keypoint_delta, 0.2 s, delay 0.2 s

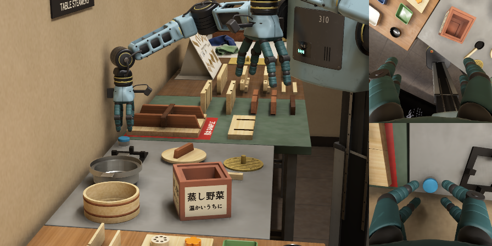R -197 553 1927, 0 100 0, -1 0 -100, 39, tips 19 -28 131, 19 28 131, -19 28 131, -19 -28 131. L 170 270 1331, 0 100 0, -46 0 89, 112, tips 19 66 131, 19 -66 131, -19 -66 131, -19 66 131. Base. Camera 1471, 0 27 96, 100 1 0

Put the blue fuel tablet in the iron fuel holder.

R497525501500500495500500504t500501500i500501500m500501500r500499500 L500500500500500500500500500 B500500500
